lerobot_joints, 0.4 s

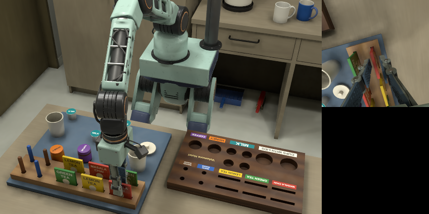R joints 7 52 19 66 -16 64 -78, 659 32 85, 0 1 -100, 100 -1 0, 23. Torso joints 338. Base. Camera 1372 365 965, -76 -23 -61, -29 96 0
{"j1.pos": 7.2, "j2.pos": 52.2, "j3.pos": 18.6, "j4.pos": 65.9, "j5.pos": -15.8, "j6.pos": 64.1, "j7.pos": -78.1, "grip.pos": 17, "t1.pos": 337.6, "forward.pos": 0.0, "left.pos": 0.0, "turn_left.pos": 0.0}

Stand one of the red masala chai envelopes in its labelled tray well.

{"j1.pos": 7.3, "j2.pos": 52.2, "j3.pos": 18.6, "j4.pos": 65.8, "j5.pos": -15.8, "j6.pos": 64.1, "j7.pos": -78.2, "grip.pos": 5, "t1.pos": 337.6, "forward.pos": 0.0, "left.pos": 0.0, "turn_left.pos": 0.0}
